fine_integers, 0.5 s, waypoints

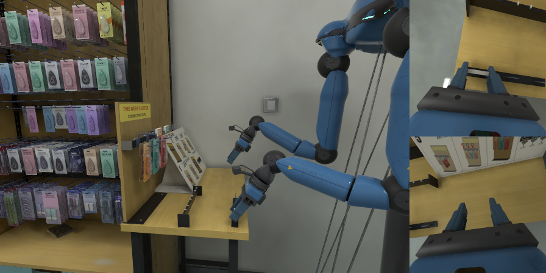R 495 -332 128, 57 -1 -82, 0 -100 1, 52. L 467 54 37, 57 -1 -82, -1 -100 0, 44. Base. Camera 456 785 410, 15 -98 -14, -99 -15 -2
49467,-33171,12830,29907,-19,9420,5208,46676,5445,3735,29942,-134,9411,4352,0,0,0

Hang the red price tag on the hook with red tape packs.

49462,-33177,12835,29904,-18,9421,5208,49210,3235,15941,29951,-134,9391,3355,-8,-9,-2
